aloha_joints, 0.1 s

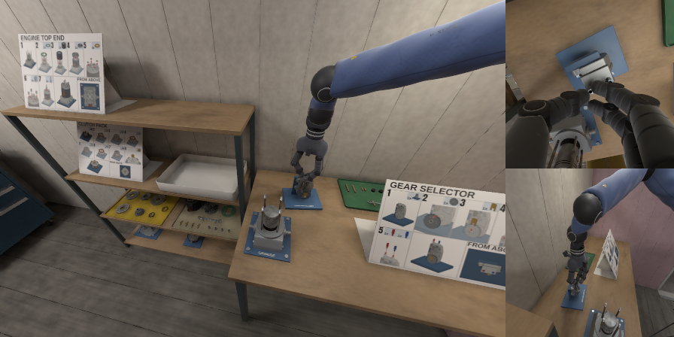R joints 125 21 -122 109 -62 24 -80, 714 -43 1000, 0 1 -100, -26 -97 -1, 0, tips 0 -11 176, 15 11 178, -15 8 177. Torso joints 624. Base. Camera 140 19 1453, 76 21 -62, 27 -96 0
[2.176, 0.363, -2.130, 1.908, -1.079, 0.422, -1.388, 0.00, 0.000, -0.011, 0.176, 0.015, 0.011, 0.178, -0.015, 0.008, 0.177, 0.624, 0.000, 0.000, 0.000]

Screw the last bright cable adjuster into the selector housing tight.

[2.144, 0.373, -2.087, 1.895, -1.126, 0.411, -0.961, 0.00, 0.000, -0.006, 0.174, 0.015, 0.005, 0.176, -0.015, 0.005, 0.176, 0.624, 0.000, 0.000, 0.000]
